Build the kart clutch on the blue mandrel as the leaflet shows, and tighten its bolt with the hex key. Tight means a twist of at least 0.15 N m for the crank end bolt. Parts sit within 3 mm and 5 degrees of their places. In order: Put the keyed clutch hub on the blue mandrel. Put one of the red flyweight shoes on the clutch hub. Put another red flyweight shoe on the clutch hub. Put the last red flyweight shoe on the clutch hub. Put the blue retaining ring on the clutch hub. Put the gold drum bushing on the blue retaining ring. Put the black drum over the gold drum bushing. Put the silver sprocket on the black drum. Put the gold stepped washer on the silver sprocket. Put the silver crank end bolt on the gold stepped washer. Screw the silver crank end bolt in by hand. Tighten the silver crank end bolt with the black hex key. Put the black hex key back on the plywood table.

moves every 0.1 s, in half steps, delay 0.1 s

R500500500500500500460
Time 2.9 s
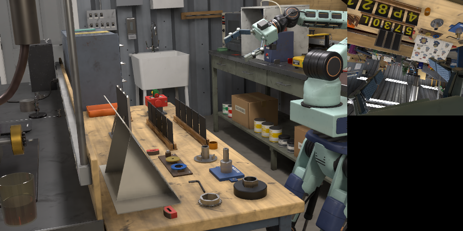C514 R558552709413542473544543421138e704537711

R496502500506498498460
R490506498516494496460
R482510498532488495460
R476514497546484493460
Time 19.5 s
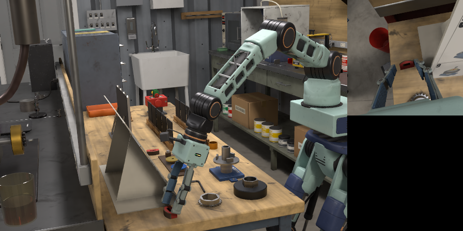C514 R492636539463591484460500592062e577530601

R500516500
R500510498
hold
hold
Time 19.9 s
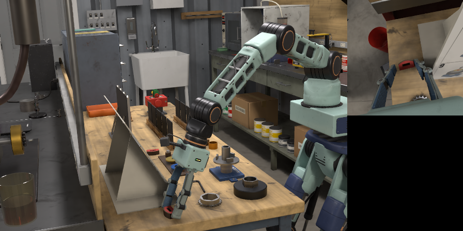C514 R492640539463591484460500592062e576532600

R500500502500500500475
hold
R500500500
hold
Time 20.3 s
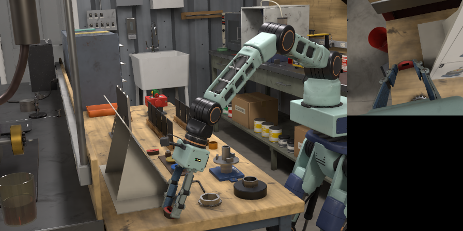C514 R492640539463591484460500592052e576532600

hold
hold
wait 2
R500482500
R502458502500502500500
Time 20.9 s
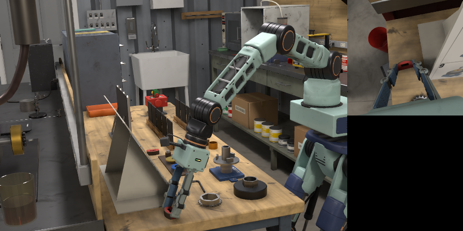C514 R492640539463591484460500592048e576533600

R506430510500506500500
R515418520500510500500
R533424539500514500500
R549440559500518500500
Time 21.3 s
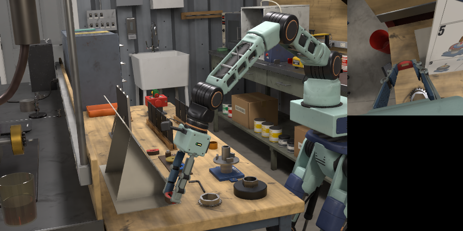C514 R493627542462591485464500593048e580523602

R558458571502520500500e564426514
R562472578502520498500
R562480582502522498500
R560482586502522498500
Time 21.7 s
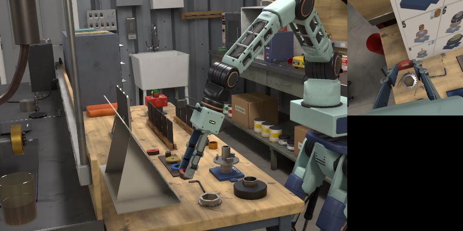C514 R505617556460591490478501597048e593506607

R556482587502520500500
R552484591502522500500
R546486593502522498500
R540488595502520498500
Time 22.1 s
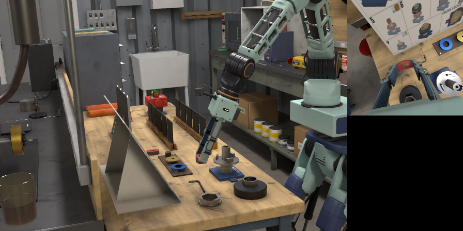C514 R517613576459591496494501600048e605494614

R536490597502522498500
R536490599502522500500
R534494597502520500500
R530504591502520498500
